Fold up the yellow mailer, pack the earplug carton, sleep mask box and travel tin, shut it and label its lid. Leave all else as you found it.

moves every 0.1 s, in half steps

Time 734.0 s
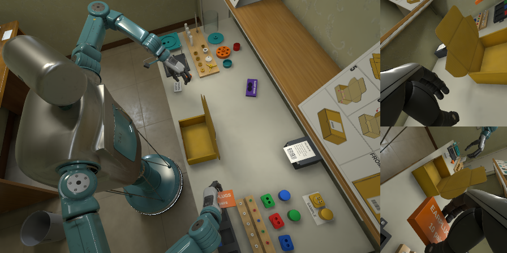C562 R497699276540591506484500599055t516510624i521580625m504580625e427645209 L458696419512599494413514547037t515479624i522428625m505428625e373633471

hold
R496504505
R478528540500498500500
R456554577500496500500
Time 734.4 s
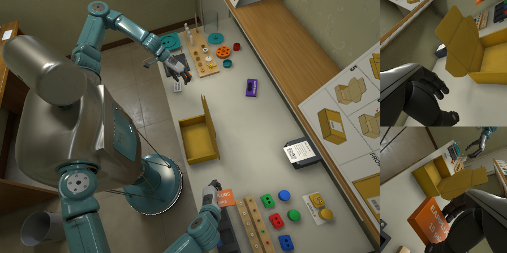C562 R495701279540591506484500599055t516510624i521580625m504580625e427645210 L458696419512599494413514547037t515479624i522428625m505428625e373633471

R443564597500494500500
R444560601502494499500
R451550606
R459538610500498500500
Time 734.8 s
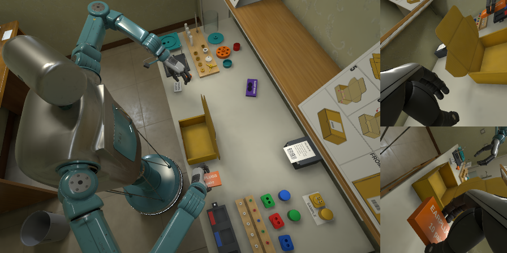C562 R484713300540591508480500598055t516510624i521580625m504580625e434654215 L458696419512599494413514547037t515479624i522428625m505428625e373633471

R468522613500498500500
R475510615
R481502616e557548577
R484500616
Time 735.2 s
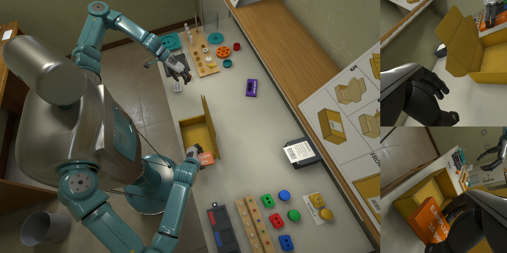C562 R478717325540591508479500598055t516510624i521580625m504580625e446666230 L458696419512599494413514547037t515479624i522428625m505428625e373633471

R482500617
R482500607
R489500567
R496500524
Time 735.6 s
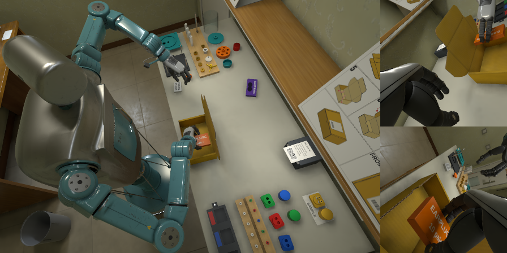C562 R475717345540591508479500598055t516510624i521580625m504580625e454674247 L458696419512599494413514547037t515479624i522428625m505428625e373633471

hold
hold
R500500500
R501516502
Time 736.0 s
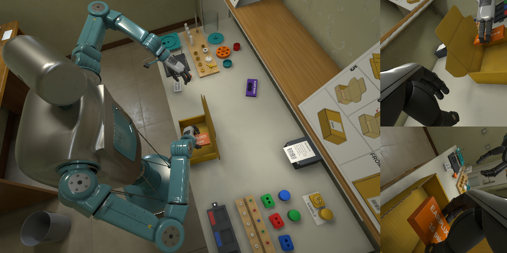C562 R475717346540591508479500598055t516510624i521580625m504580625e454674248 L458696419512599494413514547037t515479624i522428625m505428625e373633471

R503546500
R503568500
R503574500
R503570500
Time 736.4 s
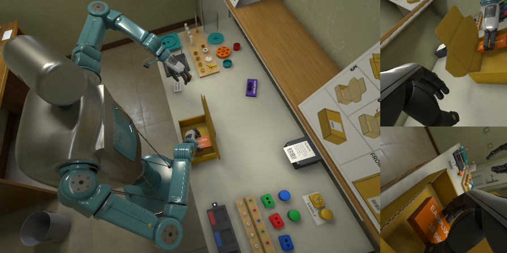C562 R476729346540591508479500598055t516510624i521580625m504580625e451679249 L458696419512599494413514547037t515479624i522428625m505428625e373633471

R500564500
R502552499
R500540500
R500526500
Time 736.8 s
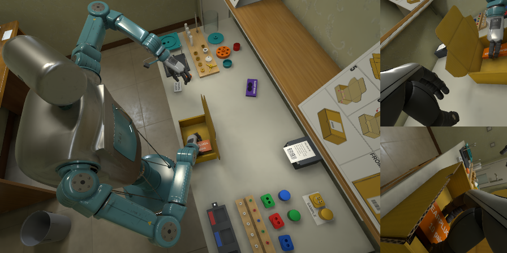C562 R476740346540591508479500598055t516510624i521580625m504580625e448683250 L458696419512599494413514547037t515479624i522428625m505428625e373633471

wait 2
R500500500
hold
Rt500509500i499494500m500497500
Rt500503500i500498500m500499500
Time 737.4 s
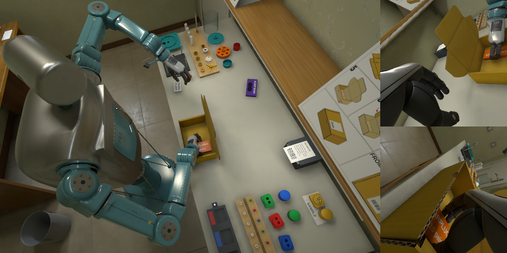C562 R476741346540591508479500598055t516510624i521580625m504580625e448683250 L458696419512599494413514547037t515479624i522428625m505428625e373633471

Rt500499500i500501500m500501500
Rt500499500i500501500m500501500
Rt500499500i500502500m500502500
Rt500498500i500502500m500502500
Rt500495500i500507500m500506500
Rt500494500i500508500m500508500
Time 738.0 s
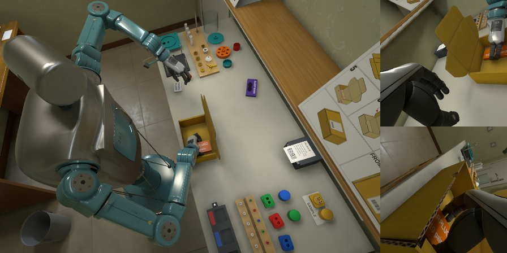C562 R476741346540591508479500598063t515506625i521584626m504584625e448683250 L458696419512599494413514547037t515479624i522428625m505428625e373633471

Rt500497500
hold
hold
hold
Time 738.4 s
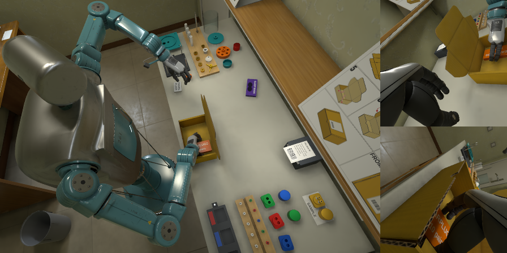C562 R476741346540591508479500598072t515503624i521590626m504590625e448683250 L458696419512599494413514547037t515479624i522428625m505428625e373633471

R498458501 L491500545504486502500t500505500i500495500m500494500
R497418500 L481500590508472504500t500511500i500489500m500488500
R498398501 L476500612509466505500t500515500i500484500m500484500
R502402496501504502500 L474500614511464507500t500517500i500483500m500483500
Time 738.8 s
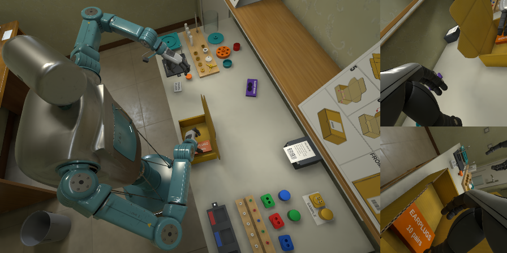C562 R476725346540591509479500598072t515503624i521590626m504590625e451679248 L454696437510600501405509530062t515491625i522414626m504414626e362638471

R512414470503516508500 L474500611512464506500
R523428439508528514500 L472500608512464506500
R528444412512538519500e476456420 L468500603512466506500
R530454398513544523500 L467500598512466506500e464506493
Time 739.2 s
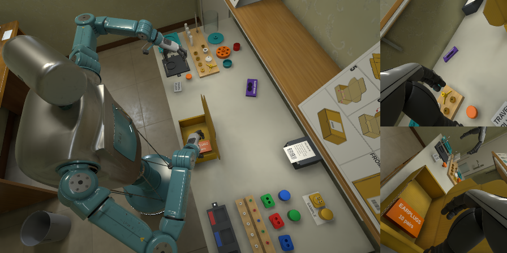C562 R480711332532595507502492600072t515503624i521590626m504590625e450671238 L448696460504599511400504505080t515501625i522406625m504406625e352643469

R526458394513548523500 L467500598511466504500e471502492
R521460390513548523500 L467500601511464507500e479506493
R516462389513548523500 L468500603511464507500
R514460391512546521500 L473498596511468504500
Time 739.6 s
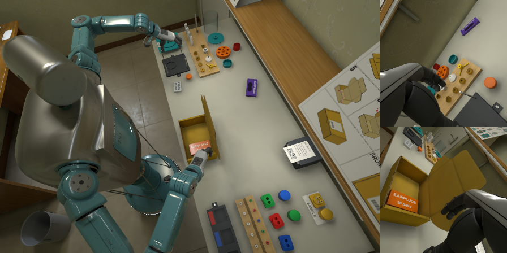C562 R484703309518598507538486592072t515503624i521590626m504590625e438659220 L441696482496598518402500480080t515501624i522406625m504406625e347644467

R511460393512546521500 L484500561507480502500
R507462401513544520500 L494500522504492502500
R504476436508528514500
L502500499
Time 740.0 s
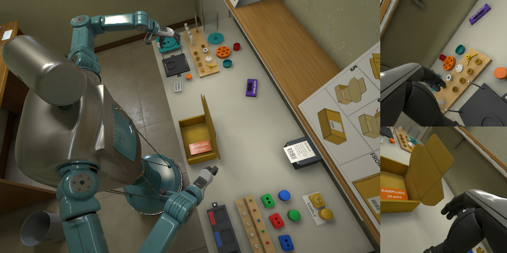C562 R484696292509599511561486578072t515503624i521590626m504590625e425646209 L440696487494598520403500474080t515501624i522406625m504406625e347644467

R502500499
hold
hold
B501500497
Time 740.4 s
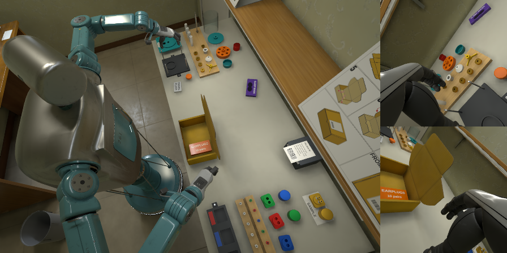C562 R484696292509599511561486578072t515503624i521590626m504590625e425646209 L440696487494598520403500474080t515501624i522406625m504406625e347643467

B503499486
B506498471
R502502499500502500500 B508497456
B510496444
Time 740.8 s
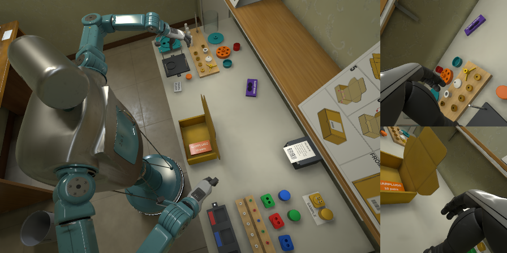C562 R483696280510599510569486571072t515503624i521590626m504590625e417646204 L458696478497598521401500484080t515501624i522406625m504406625e360643468

R500500500 B512495435
B513495431
B514496430
B513496432
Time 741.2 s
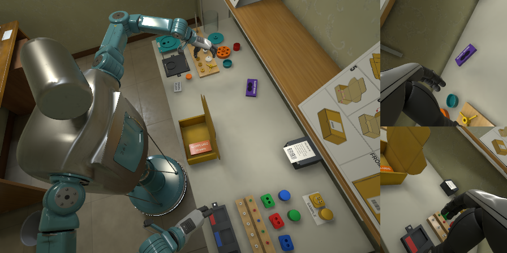C562 R475696257512599508582486555072t515503624i521590626m504590625e395646196 L493696455501598521400500505080t515501624i522406625m504406625e394643466

B512496437
B510496447
B507497459
B505498474
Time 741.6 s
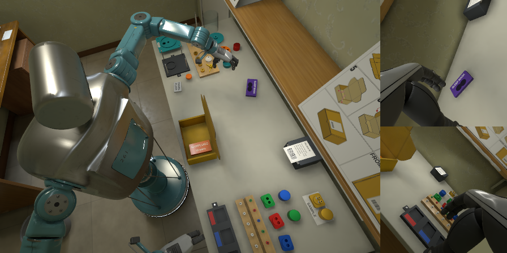C562 R466696241513599506590486542072t515503624i521590626m504590625e377646193 L514696434504598521402499520080t515501625i522406625m504406625e420643459

B502499489
hold
hold
hold
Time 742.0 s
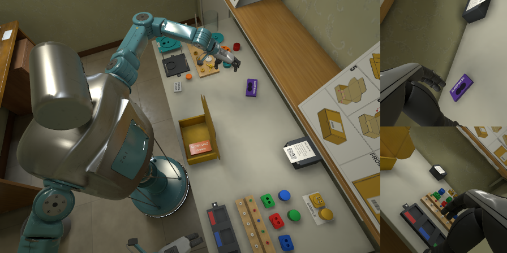C562 R466696240513599506590486541072t515503624i521590626m504590625e375646193 L515696433504598521402500521080t515501625i522406625m504406625e423643458

hold
hold
hold
L537522502
L575544505
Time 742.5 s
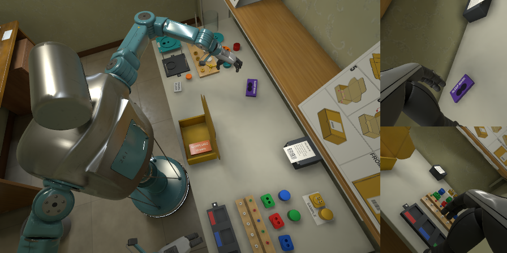C562 R465696240513599506590486541072t515503624i521590626m504590625e375646193 L520699434504598520402500521080t515501625i522406625m504406625e426642458

L595554505
L593554506
L592554505
L592554505
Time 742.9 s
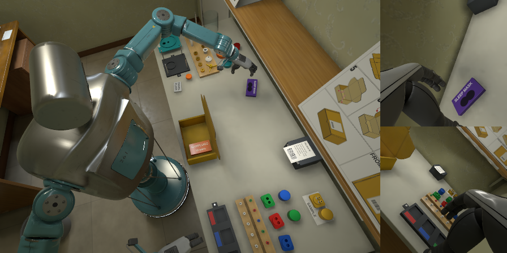C562 R466696240513599506590486541072t515503624i521590626m504590625e375646193 L539710435504598520402499521080t515501625i522406625m504406625e447637451

L595554505
L588550505500498497500
L557532502
hold
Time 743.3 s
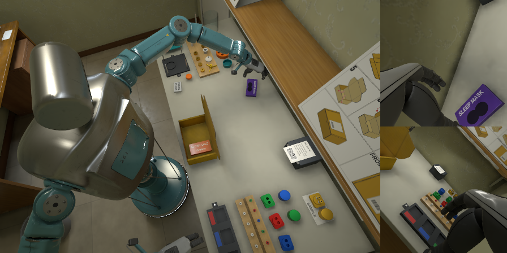C562 R466696240513599506590486541072t515503624i521590626m504590625e375646193 L554719435504598520402500520080t515501625i522406625m504406625e463640438

hold
hold
hold
hold
L501500502
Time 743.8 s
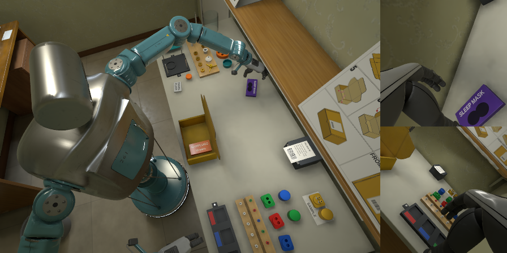C562 R466696240513599506590486541072t515503624i521590626m504590625e375646193 L554719435504598521402500520080t515501625i522406625m504406625e464640438

L501500504
L500500503
hold
hold
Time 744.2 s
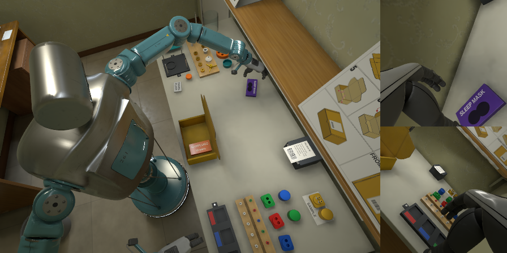C562 R466696240513599506590486541072t515503624i521590626m504590625e375646193 L554719436505598521402500520080t515501625i522406625m504406625e464640438

L498542501500502500500
L498582501
L500598503
L501586502
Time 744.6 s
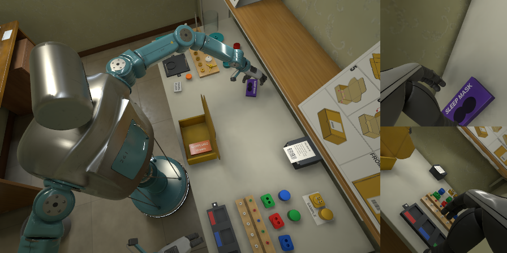C562 R466696240513599506590486541072t515503624i521590626m504590625e375646193 L553734436504598520402500521080t515501625i522406625m504406625e467647434

L498566501500500500500
L500546500
L500524500
hold
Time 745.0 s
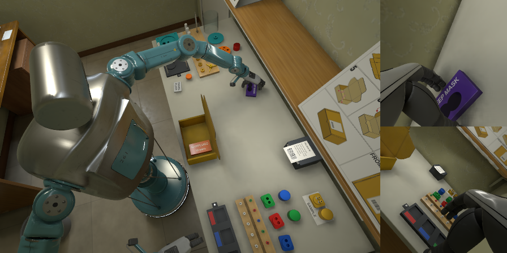C562 R466696240513599506590486541072t515503624i521590626m504590625e375646193 L553742436504598520402500521080t515501625i522406625m504406625e468655429

hold
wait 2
Lt500496500i499505500m500505500
hold
Lt500496500i500505500m500505500
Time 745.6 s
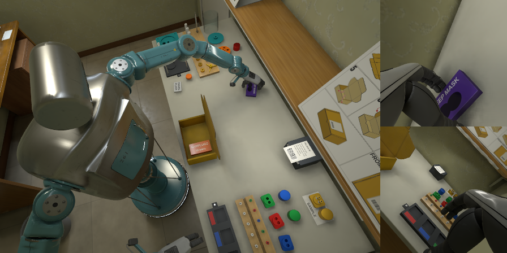C562 R466696240513599506590486541072t515503624i521590626m504590625e375646193 L553742436504598520402500521073t515498625i521410625m504410625e468655429

Lt500496500i500505500m500505500
Lt500496500i500505500m500505500
Lt500496500i500505500m500505500
Lt500496500i500505500m500505500
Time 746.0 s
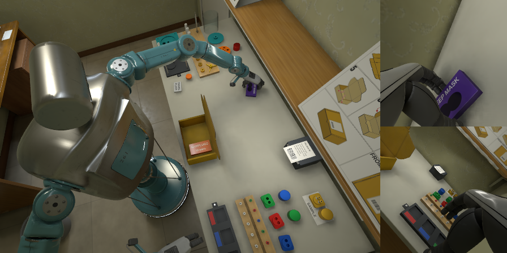C562 R466696240513599506590486541072t515503624i521590626m504590625e375646193 L553742436504598520402500521062t515493625i521416625m505416625e468655429

Lt500496500i500505500m500505500
Lt500496500i500505500m500505500
Lt500496500i500505500m500505500
Lt500501500i501500500m500502500
Lt500496500i500502500
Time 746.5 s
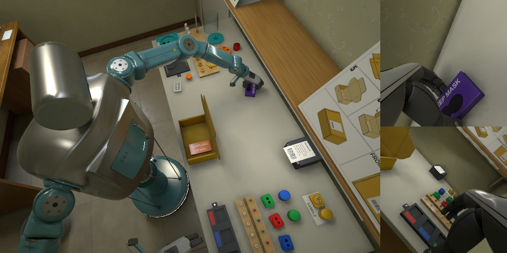C562 R466696240513599506590486541072t515503624i521590626m504590625e375646193 L553742436504598520402500521055t515490624i521421625m505420626e468655429

Lt500490499i500504499m500502499
Lt500486499i499507499m500503499
Lt500488499
Lt501487499i500509499m500506499
Lt501488499
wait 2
L503460500
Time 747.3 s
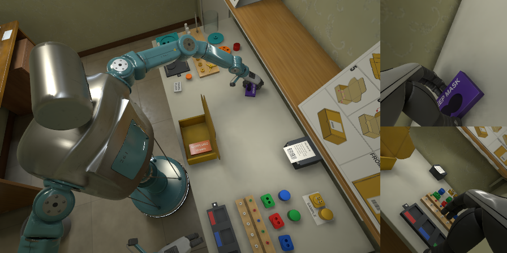C562 R466696240513599506590486541072t515503624i521590626m504590625e375646193 L553742436504598521402500521053t515489624i521422625m505421625e468655429

L502420499e489434531
L499398498500502500500e479426539
L491402492500506500500e472438539
L479410473500518500500
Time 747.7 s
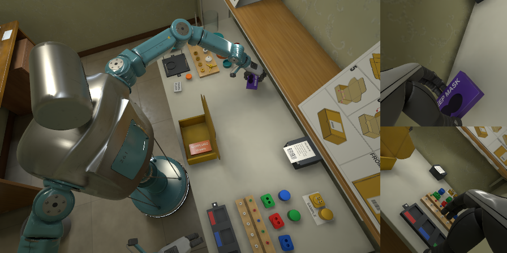C562 R466696240513599506590486541072t515503624i521590626m504590625e375646193 L552722435506598521403501524053t515489624i521422625m505421625e464642437

L465422451498530501500
L452438431498544501500
L442454418500552500500
L439464411500556500500
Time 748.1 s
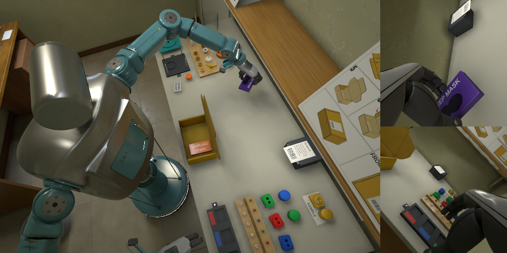C562 R466696240513599506590486541072t515503624i521590626m504590625e375646193 L542709420512598518416500554053t515489624i521422625m505421625e454637446

L439466411500558503500
L439466411500558503500
L439466411498558501500
L439466411498558501500
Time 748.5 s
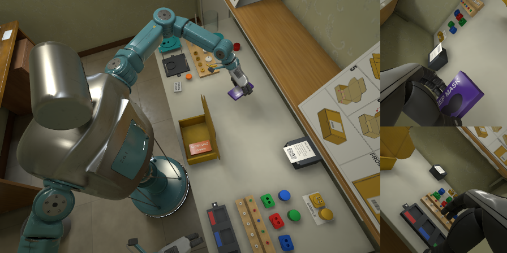C562 R466696240513599506590486541072t515503624i521590626m504590625e375646193 L529702402518598512444500583053t515489624i521422625m505421625e449637449

L444466417498554501500
L464480447498534501500
L487494480498514501500
L498500497
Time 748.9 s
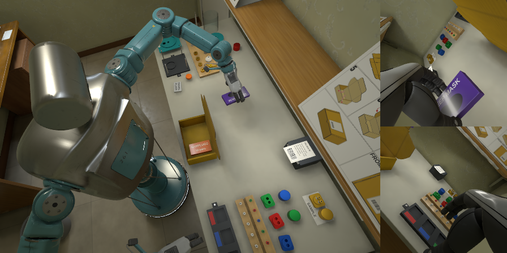C562 R466696240513599506590486541072t515503624i521590626m504590625e375646193 L523699393520598508463500593053t515489624i521422625m505421625e448636449

hold
hold
B499500504
B497501514
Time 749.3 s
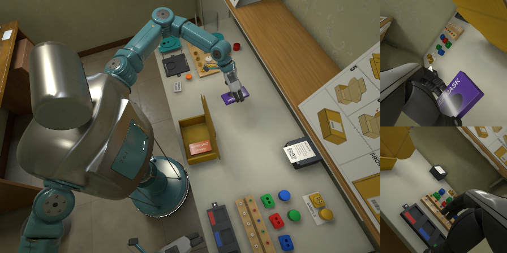C562 R466696241513599506590486542072t515503624i521590626m504590625e375646193 L522699394519598508462500592053t515489624i521422625m505421625e448636450

B495502529
B493503544
B490504556
B488504564
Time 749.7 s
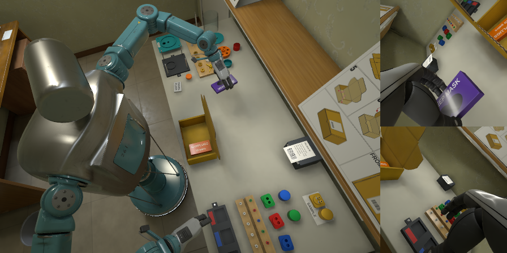C562 R475696256511599508583486555072t515503624i521590626m504590625e389646195 L508699416518598511449500586053t515489624i521422625m505421625e430636459

B488504568
B488504570
B488504568
B489504562
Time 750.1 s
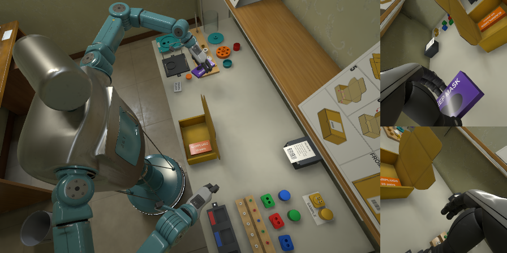C562 R483696280510599510569486571072t515503624i521590626m504590625e413646202 L483699443515598514432500573053t515489624i521422625m505421625e396636469

B491503552
B493503540
B495502526
B498501512
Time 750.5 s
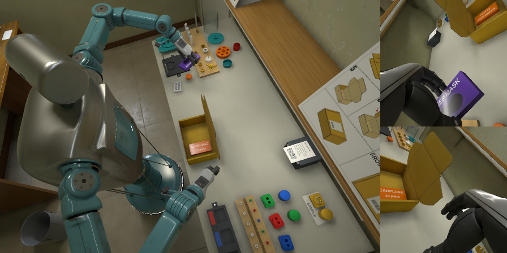C562 R486696293509599511561486578072t515503624i521590626m504590625e426646210 L467699455514598516425500566053t515489624i521422625m505421625e375636472

hold
hold
hold
hold
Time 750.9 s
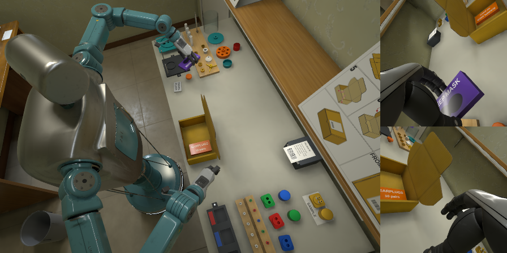C562 R486696293509599511561486578072t515503624i521590626m504590625e426646210 L467699455514598516425500566053t515489624i521422625m505421625e375636472

L489518450500520500500
L483536399500538500500
L479546375500548500500
L477546376500548500500
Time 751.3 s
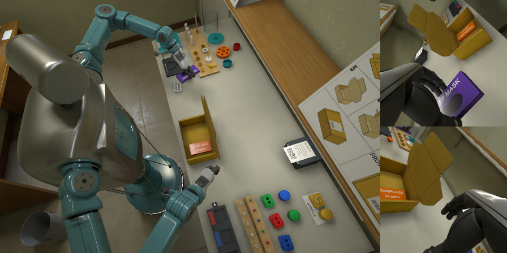C562 R486696293509599511561486578072t515503624i521590626m504590625e426646210 L464706435517598512444500583053t515489624i521422625m505421625e378637472

L477546376500548500500e551506494
L480542376500546500500e563506489
L489536377498540501500e573508484
L497530378498530501500e583510476
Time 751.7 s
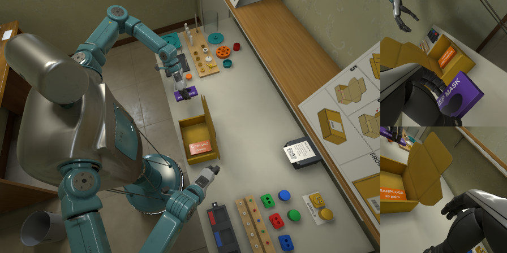C562 R486696293509599511561486578072t515503624i521590626m504590625e426646210 L461714409520598506472500596053t515489624i521422625m505421625e391639469

L511518380498518501500e593506466
L523510383500510500500e600502456
L532504384e598498450
L533502386
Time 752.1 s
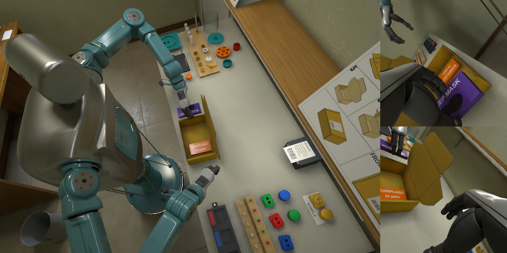C562 R486696293509599511561486578072t515503624i521590626m504590625e426646210 L465717384520598505479499598053t515489624i521422625m505421625e412640460

L533500386
L531500393
L520498431
hold
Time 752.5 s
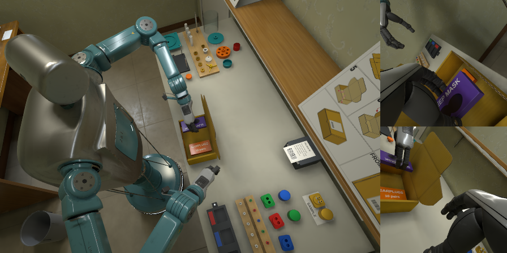C562 R486696293509599511561486578072t515503624i521590626m504590625e426646210 L470717366520598505479499598053t515489624i521422625m505421625e427643448

L500500500
hold
hold
hold
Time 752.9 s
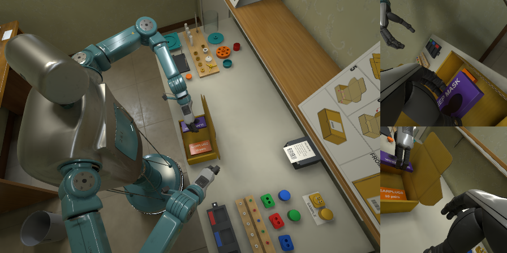C562 R486696293509599511561486578072t515503624i521590626m504590625e426646210 L470717366520598505479500598053t515489624i521422625m505421625e427643447

hold
hold
L502500499
hold
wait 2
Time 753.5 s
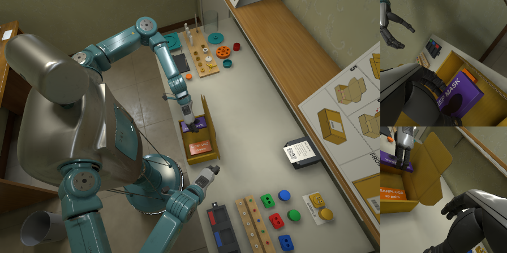C562 R486696293509599511561486578072t515503624i521590626m504590625e426646210 L471717366520598505479500598053t515489624i521422625m505421625e427643447

L501530502
L503560500
L504576502e505542486
L504574502e507540482
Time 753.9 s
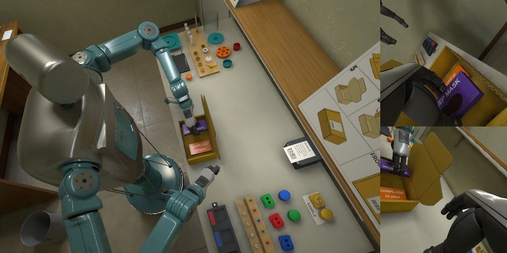C562 R486696293509599511561486578072t515503624i521590626m504590625e426646210 L471727367520598505479500598053t515489624i521422625m505421625e428649445

L503568500e503538485
L500560500e502536486
L501546502499498498500e501528489
L501534502e499520493
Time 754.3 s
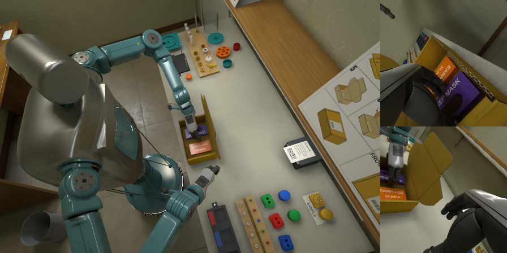C562 R486696293509599511561486578072t515503624i521590626m504590625e426646210 L471739367520598505478500598053t515489624i521422625m505421625e428656443

L500518500e499510496
Le500504497
hold
hold
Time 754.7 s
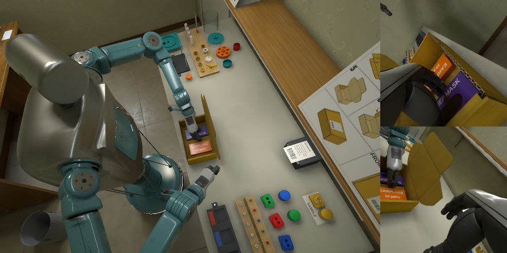C562 R486696293509599511561486578072t515503624i521590626m504590625e426646210 L471742367521598504478500598053t515489624i521422625m505421625e428657442

hold
Lt500494500i500504500m500503500
Lt499500500i500501500m500501500
Lt500501500i500499500m500499500
Lt500501500i500498500m500498500
Lt500501500i500498500m500497500
Lt500502500i500497500m500497500
Lt500507500i500491500m500492500
Lt500505500i500492500
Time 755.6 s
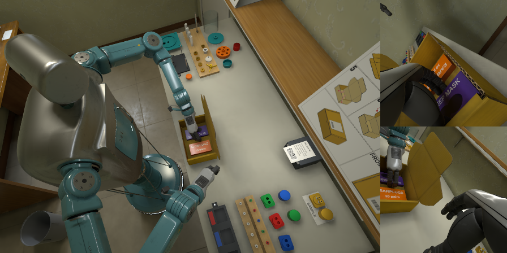C562 R486696293509599511561486578072t515503624i521590626m504590625e426646210 L471742367521598504478500598063t515494624i521416625m504416626e428657442

Lt500502500
hold
hold
hold
L499460498
